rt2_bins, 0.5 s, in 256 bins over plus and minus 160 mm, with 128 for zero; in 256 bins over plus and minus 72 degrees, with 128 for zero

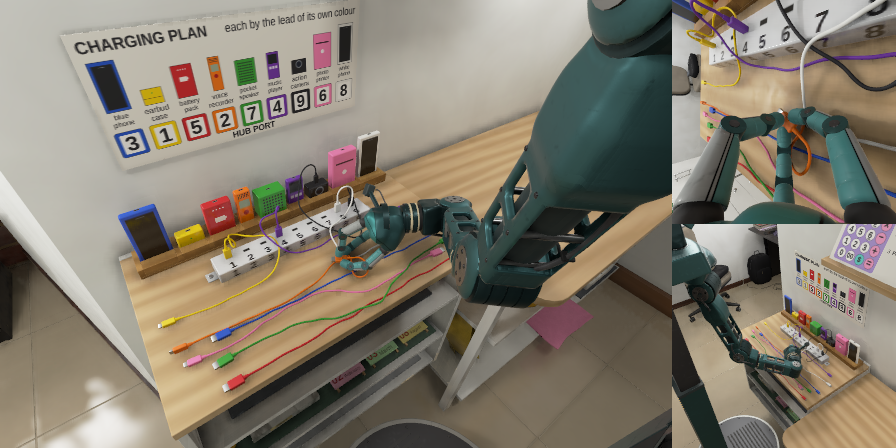R 438 -29 27, 38 61 -69, -37 -59 -72, 10, tips 0 -9 149, 13 7 152, -15 8 152. Base. Camera 10 283 592, 61 -42 -67, -55 -83 1

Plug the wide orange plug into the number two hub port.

0 139 176 174 120 105 147 255 128 128 128 128 128 128 128 128 128 128 128 128
